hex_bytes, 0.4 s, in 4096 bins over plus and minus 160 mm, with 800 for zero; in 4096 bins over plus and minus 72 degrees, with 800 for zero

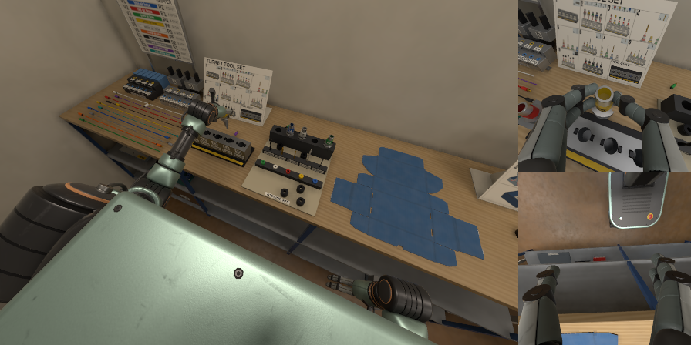R 307 690 -19, 0 100 1, -91 0 42, 126, tips 0 -75 146, 12 74 147, -12 74 147. L -169 510 678, 10 57 81, 99 -1 -12, 18, tips 0 17 145, 12 -16 146, -12 -20 147. Base. Head 24 57. Camera 737, 0 84 55, 100 0 0

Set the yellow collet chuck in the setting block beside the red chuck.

8018057FE8008008000008008008008008008008008008007A840F75D800800800F80800800800800800800800800800800800800800800
